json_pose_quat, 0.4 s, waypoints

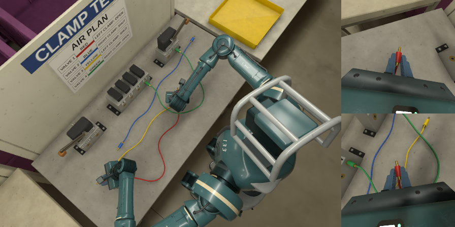R 455 -119 85, 36 -50 -79, -81 -59 0, 14. L 451 432 83, 37 53 -76, 82 -58 -1, 14. Base. Camera 145 322 1213, 22 -27 -94, -79 -62 -1
{"right": {"position": [0.455, -0.119, 0.085], "rotation": [0.148, 0.844, -0.427, 0.289], "gripper": 0.014}, "left": {"position": [0.451, 0.432, 0.083], "rotation": [0.163, -0.833, -0.431, -0.305], "gripper": 0.014}, "base": [0.000, 0.000, 0.000]}

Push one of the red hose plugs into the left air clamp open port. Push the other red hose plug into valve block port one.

{"right": {"position": [0.510, 0.002, 0.087], "rotation": [0.076, 0.919, -0.220, 0.317], "gripper": 0.000}, "left": {"position": [0.513, 0.347, 0.087], "rotation": [0.085, -0.910, -0.227, -0.337], "gripper": 0.000}}
